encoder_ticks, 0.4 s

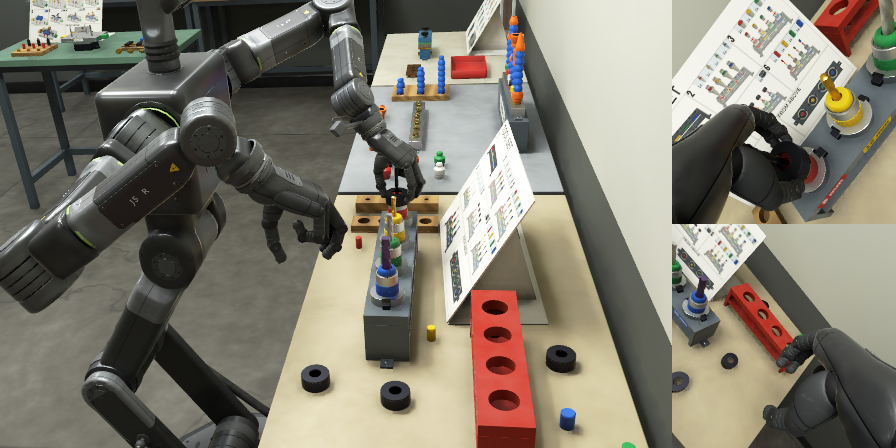R joints 138 99 -105 113 99 -86 -3, 332 -449 342, 0 0 -100, 94 34 0, 48, tips 15 15 124, 24 78 125, 6 79 126, -10 41 66, -21 39 60. L joints 113 38 -124 124 54 -52 81, 420 97 169, -1 1 -100, -93 36 1, 42, tips 16 -18 124, 24 -74 125, 7 -75 125, -10 -40 61, -21 -40 55. Torso joints 379. Base. Camera 531 -1297 832, -16 87 -46, 99 14 -7
3621,3178,854,3328,3175,1067,2011,48,15,15,124,24,78,125,6,79,126,-10,41,66,-21,39,60,3332,2484,640,3464,2662,1457,2971,42,16,-18,124,24,-74,125,7,-75,125,-10,-40,61,-21,-40,55,379,0,0,2048

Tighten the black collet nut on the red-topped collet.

3621,3178,854,3327,3175,1067,2009,48,15,15,124,24,78,125,6,78,126,-10,41,66,-21,39,59,3410,2494,520,3387,2945,1767,2421,27,15,-29,122,24,-70,125,7,-70,124,-10,-41,58,-21,-41,52,379,0,0,2048
